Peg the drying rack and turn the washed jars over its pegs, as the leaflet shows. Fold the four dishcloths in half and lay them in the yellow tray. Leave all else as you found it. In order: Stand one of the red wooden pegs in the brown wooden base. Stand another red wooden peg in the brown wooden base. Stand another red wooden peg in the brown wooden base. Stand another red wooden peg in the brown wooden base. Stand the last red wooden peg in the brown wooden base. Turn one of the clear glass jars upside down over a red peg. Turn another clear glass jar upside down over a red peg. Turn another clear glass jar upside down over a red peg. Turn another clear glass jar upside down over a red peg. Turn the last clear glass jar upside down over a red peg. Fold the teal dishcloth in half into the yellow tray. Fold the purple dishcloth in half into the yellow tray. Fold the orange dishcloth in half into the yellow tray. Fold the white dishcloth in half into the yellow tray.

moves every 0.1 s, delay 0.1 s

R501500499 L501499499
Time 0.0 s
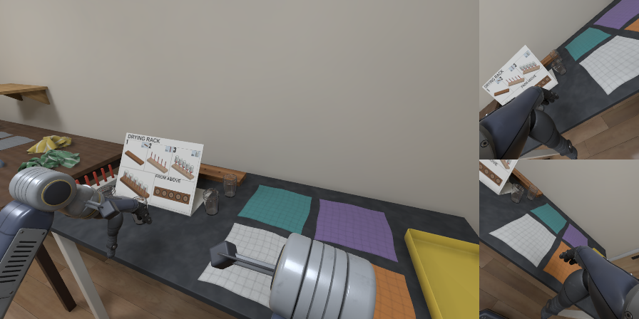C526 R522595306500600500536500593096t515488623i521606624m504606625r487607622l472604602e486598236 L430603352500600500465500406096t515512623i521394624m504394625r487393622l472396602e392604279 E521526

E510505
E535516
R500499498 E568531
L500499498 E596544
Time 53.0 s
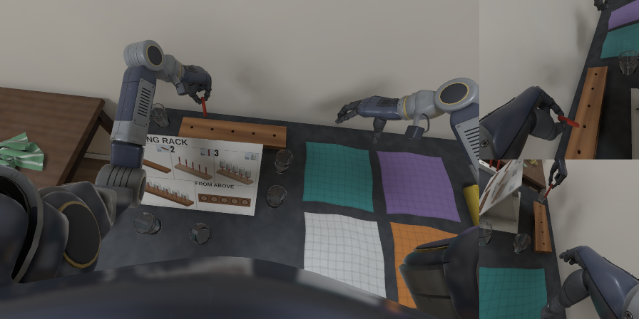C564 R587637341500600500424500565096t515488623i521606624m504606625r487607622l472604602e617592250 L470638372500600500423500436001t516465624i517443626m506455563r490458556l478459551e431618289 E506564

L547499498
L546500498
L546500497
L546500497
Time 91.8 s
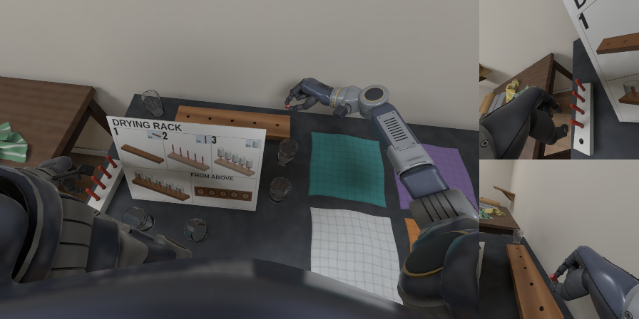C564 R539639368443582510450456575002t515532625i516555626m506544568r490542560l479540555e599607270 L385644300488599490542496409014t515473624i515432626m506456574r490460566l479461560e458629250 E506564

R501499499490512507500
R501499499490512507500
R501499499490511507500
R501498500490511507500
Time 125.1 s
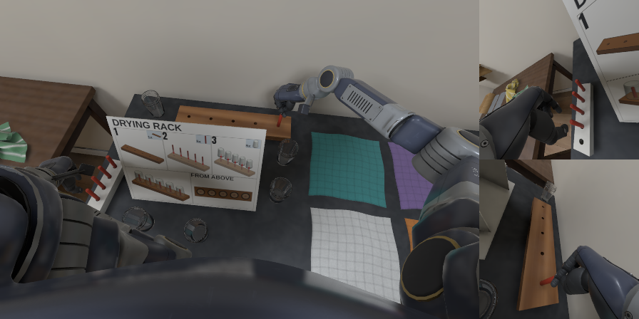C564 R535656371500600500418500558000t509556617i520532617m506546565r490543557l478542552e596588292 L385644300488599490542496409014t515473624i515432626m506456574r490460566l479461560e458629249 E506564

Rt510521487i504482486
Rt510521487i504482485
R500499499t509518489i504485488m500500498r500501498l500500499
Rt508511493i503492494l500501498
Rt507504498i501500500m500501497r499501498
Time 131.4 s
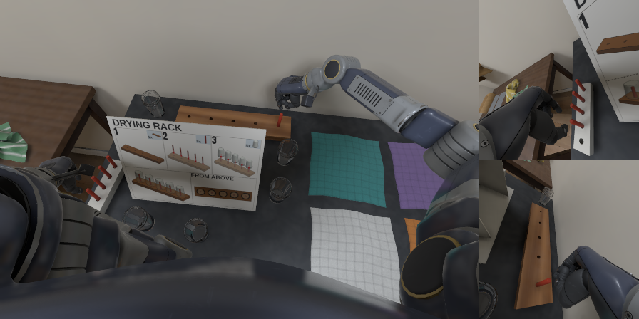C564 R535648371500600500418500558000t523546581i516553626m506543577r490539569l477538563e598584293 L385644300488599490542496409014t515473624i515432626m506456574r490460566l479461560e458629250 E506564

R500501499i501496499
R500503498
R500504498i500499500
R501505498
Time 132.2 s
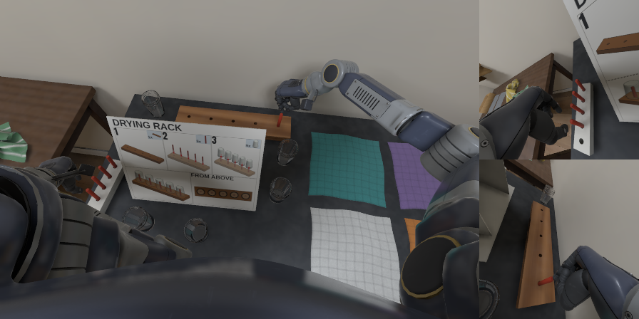C564 R536651370500600500418500558000t521544581i517548625m506544574r490540566l477538560e598586292 L385644300488599490542496409014t515473624i515432626m506456574r490460566l479461560e458629250 E506564

hold
R500499499
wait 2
R500501499
R500503499
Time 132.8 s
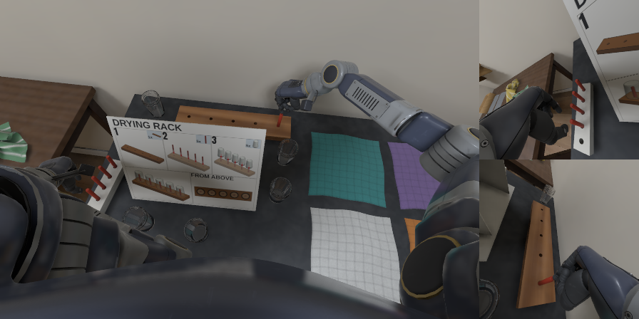C564 R536651370500600500418500558000t521544581i517548625m506544574r490540566l477538560e598586292 L385644300488599490542496409014t515473624i515432626m506456574r490460566l479461560e458629250 E506564

R500504499
R500503499
R499503499499500500500
R499503499
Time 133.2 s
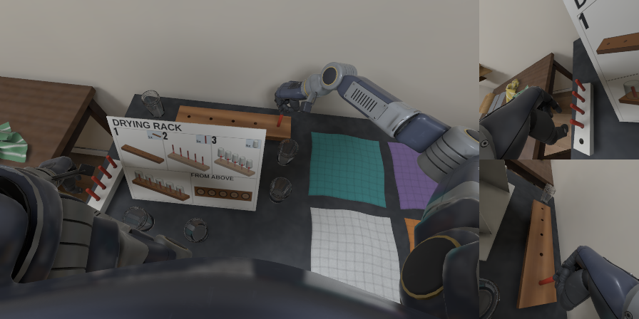C564 R536653370500600500418500558000t521544581i517548625m506544574r490540566l477538560e597587292 L385644300488599490542496409014t515473624i515432626m506456574r490460566l479461560e458629250 E506564

R500504499
R500505499
R500506499i499502501
R500507499i499503501
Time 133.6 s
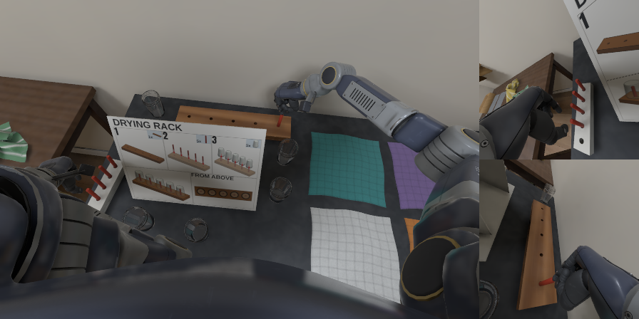C564 R535653371500600499418500558000t521544581i518546624m506544574r490540566l477538560e597587293 L385644300488599490542496409014t515473624i515432626m506456574r490460566l479461560e458629250 E506564

R501509499i499504501
R501510499
R502511498
R502511498i498508503
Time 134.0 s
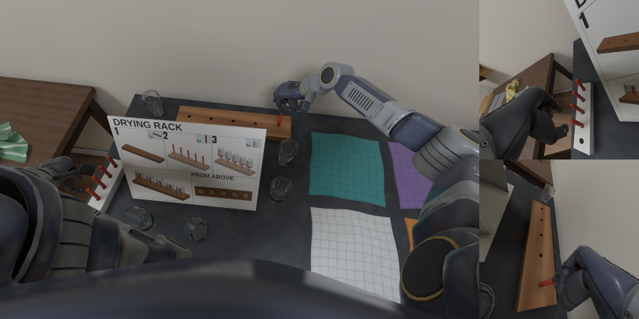C564 R535654372499600500418500558000t521543580i518543623m506544574r490540566l477538560e596588294 L385644300488599490542496409014t515473624i515432626m506456574r490460566l479461560e459629250 E506564

Ri498509503
R502511497i498510503
Ri498508502
hold
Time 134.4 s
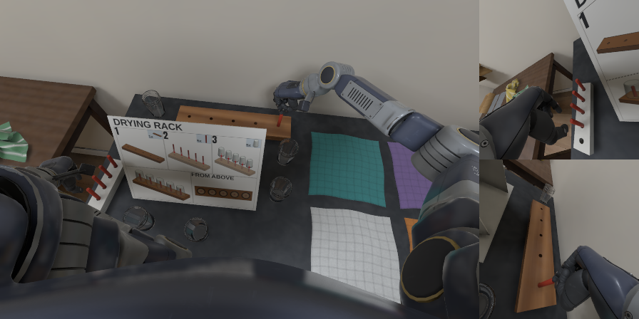C564 R535654372499600500418500558000t521543580i518544623m506544574r490540566l477538560e596588294 L385644300488599490542496409014t515473624i515432626m506456574r490460566l479461560e459629250 E506564

Ri498511503
Ri498512504
hold
Ri498512504
hold
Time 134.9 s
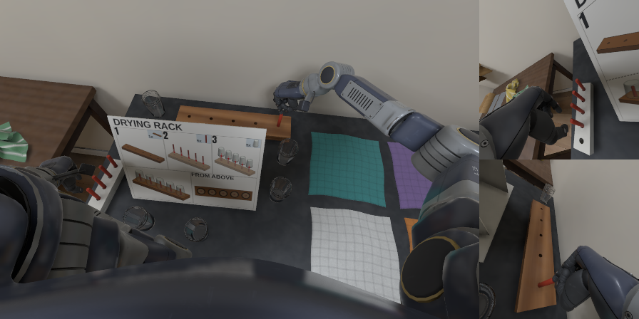C564 R535653372499600500418499558000t521543580i518544623m506544574r490540566l477538560e596588294 L385644300488599490542496409014t515473624i515432626m506456574r490460566l479461560e459629250 E506564

R503509496i498512503
R503506496i498510503
R502503496i498511503
R502500496i498510503
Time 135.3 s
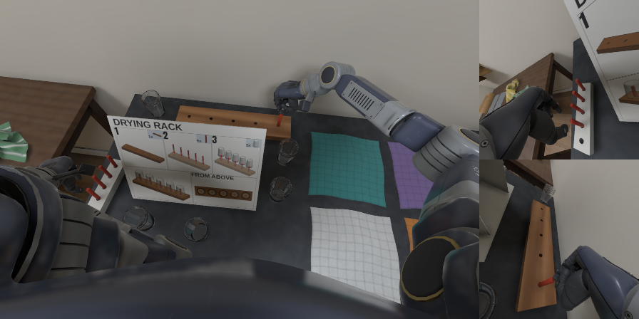C564 R535653372499600500418500558000t521544580i517547624m506544574r490540566l477538560e596588294 L385644300488599490542496409014t515473624i515432626m506456574r490460566l479461560e459629250 E506564

R502495497
R501492497e504493501
R500489497i499500500
R501488498i501496499
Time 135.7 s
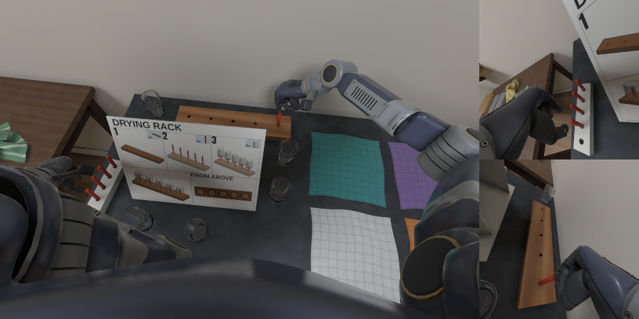C564 R535651370500600499418501558000t521544580i516558627m506544574r490540566l477538560e597586292 L385644300488599490542496409014t515473624i515432626m506456574r490460566l479461560e458629250 E506564

R501492498i501494499
Ri501494499
Ri501495499
Ri501495499
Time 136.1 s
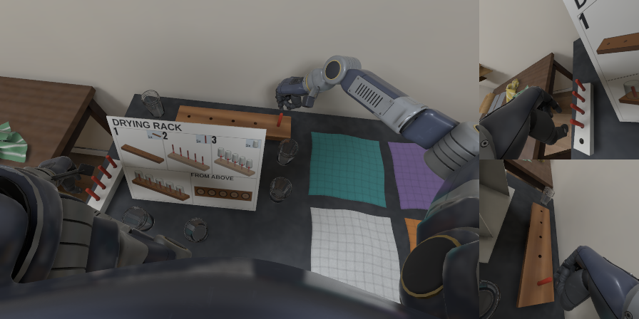C564 R536648370500600499418501558000t521544580i517552626m506544574r490540566l477538560e599584292 L385644300488599490542496409014t515473624i515432626m506456574r490460566l479461560e458629250 E506564

hold
Rt499500505i499505501
Rt498495524i497521504
Rt496473541i497542503l501500500
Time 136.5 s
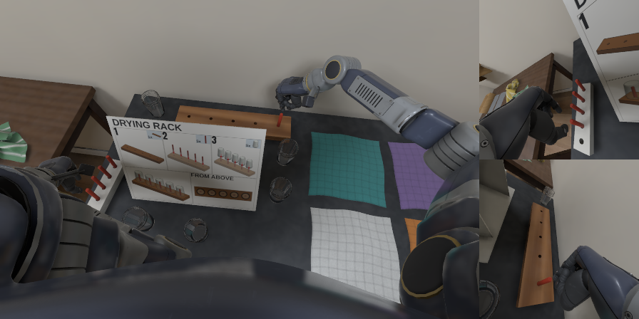C564 R536648370500600499418501558000t521544581i518547624m506544574r490540566l477538560e599584292 L385644300488599490542496409014t515473624i515432626m506456574r490460566l479461560e458629250 E506564

Rt495449535i499551498
Rt496454518
Rt498470502l501501500
Ri500511497
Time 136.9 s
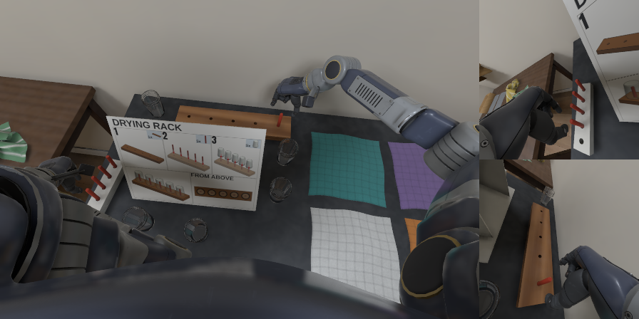C564 R536648370500600499418501558044t516508625i515590628m506544574r490540566l478538560e599584292 L385644300488599490542496409014t515473624i515432626m506456574r490460566l479461560e458629250 E506564

Rt500495499
hold
hold
Rt500503501i500498501
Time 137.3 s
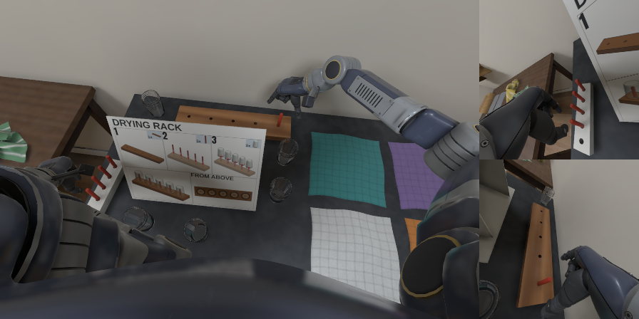C564 R536648370500600499418501558071t515488623i515605624m506544574r490540566l479539560e599584292 L385644300488599490542496409014t515473624i515432626m506456574r490460566l479461560e458629250 E506564

Rt500511501i500489501
Rt500515501i500489501
Rt500512500i500487500
Rt500511500i500487500
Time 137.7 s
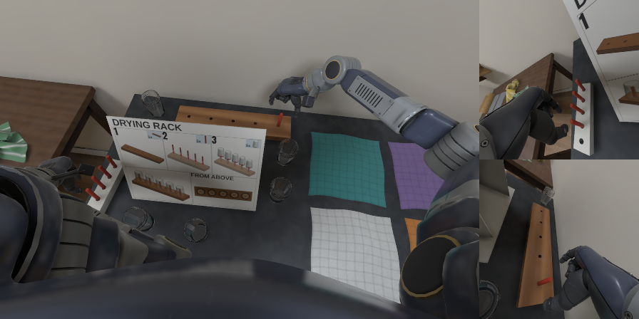C564 R536648370500600499418501558053t515501625i515594625m506544574r490540566l479539560e599584292 L385644300488599490542496409014t515473624i515432626m506456574r490460566l479461560e458629250 E506564

Rt500513500i500487500
Rt500514500i500487500
Rt500511500i500488500
Rt500509500i500488500
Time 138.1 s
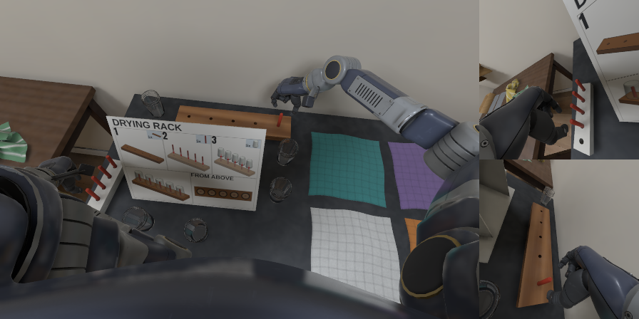C564 R536648370500600499418501558029t515516625i515577625m506544574r490540566l479539560e599584292 L385644300488599490542496409014t515473624i515432626m506456574r490460566l479461560e458629250 E506564

Rt500508500i500496500
Rt500507500i500496500
Rt500503500i500497500
Rt500502499
